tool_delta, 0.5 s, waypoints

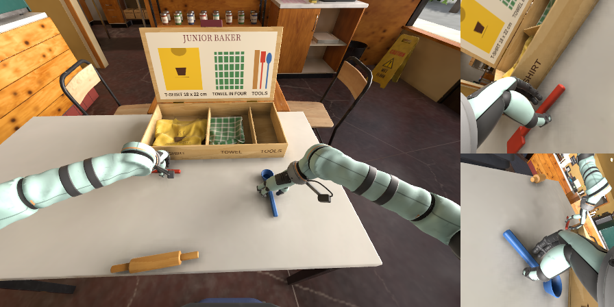R 133 506 275, 0 99 15, -100 1 -5, 32, tips 13 17 105, 18 62 105, 4 62 105. L -236 506 371, -13 99 1, -4 1 -100, 30, tips 13 -18 104, 17 -60 105, 4 -60 105. Base. Head 0 36. Camera 1281, 0 75 66, 100 0 0

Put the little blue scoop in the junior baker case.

R500500500500500500484t500508499i500492500m500490500 L500500500500500500483t500492500i500510500m500510500 B500500500 E500500
